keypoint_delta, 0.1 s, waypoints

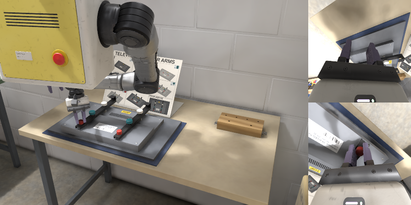R -334 640 1105, 11 95 -28, -93 0 -36, 20. L -494 572 1302, 1 100 -1, 85 0 53, 42. Base. Camera 1531, -1 45 89, 100 1 0

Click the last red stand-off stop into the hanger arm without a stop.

R500501500481500493519500507 L501500499500500500500500501 B500500500
